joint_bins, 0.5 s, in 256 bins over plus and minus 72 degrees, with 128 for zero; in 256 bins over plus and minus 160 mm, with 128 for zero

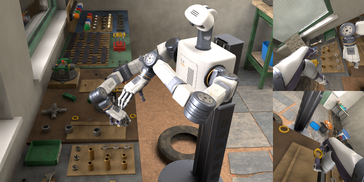R joints 59 23 -62 80 96 -101 -92, 484 -74 57, 0 0 -100, -82 57 0, 18, tips 17 25 106, 17 72 107, 6 45 63, -10 42 56, -22 41 51. L joints 102 35 -80 123 70 -97 85, 476 73 302, 0 0 -100, -100 0 0, 96, tips 15 12 123, 21 -106 124, 4 -106 125, -13 -107 122, -28 -104 102. Torso joints 680. Base. Camera 962 1141 1085, -37 -77 -52, -91 43 1

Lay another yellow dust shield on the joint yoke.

126 151 140 150 133 144 168 8 128 128 128 128 128 128 128 128 128 128 128 128 128 128 128 128 128 128 128 128 128 128 255 128 128 128 128 128 128 128 128 128 128 128 128 128 128 128 128 128 128 128
